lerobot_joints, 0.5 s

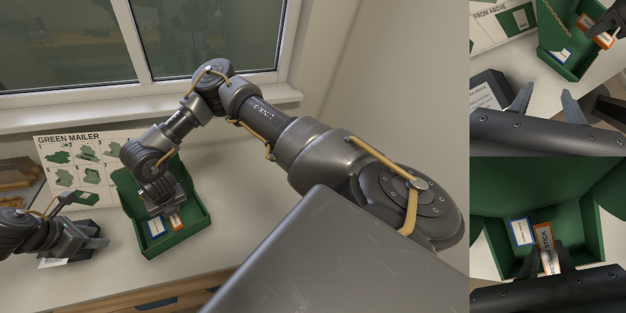R joints 92 15 -115 108 -68 -16 14, 490 -128 878, 18 -4 -98, -20 -98 1, 29. L joints 101 21 -123 104 -36 1 -83, 529 66 930, 10 -39 -91, -97 -25 0, 51. Torso joints 770. Base. Camera 108 -55 1468, 51 -49 -71, -69 -72 0
{"right_j1.pos": 92.4, "right_j2.pos": 14.5, "right_j3.pos": -115.5, "right_j4.pos": 107.9, "right_j5.pos": -68.3, "right_j6.pos": -15.5, "right_j7.pos": 13.7, "right_grip.pos": 27, "left_j1.pos": 100.9, "left_j2.pos": 20.6, "left_j3.pos": -123.1, "left_j4.pos": 103.5, "left_j5.pos": -35.5, "left_j6.pos": 1.1, "left_j7.pos": -83.4, "left_grip.pos": 47, "t1.pos": 770.1, "forward.pos": 0.0, "left.pos": 0.0, "turn_left.pos": 0.0}

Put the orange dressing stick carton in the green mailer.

{"right_j1.pos": 81.7, "right_j2.pos": 12.7, "right_j3.pos": -117.3, "right_j4.pos": 95.2, "right_j5.pos": -62.4, "right_j6.pos": -21.5, "right_j7.pos": 3.3, "right_grip.pos": 24, "left_j1.pos": 100.8, "left_j2.pos": 20.6, "left_j3.pos": -123.3, "left_j4.pos": 103.4, "left_j5.pos": -35.3, "left_j6.pos": 1.0, "left_j7.pos": -83.5, "left_grip.pos": 47, "t1.pos": 772.1, "forward.pos": 0.1, "left.pos": 0.0, "turn_left.pos": 0.0}
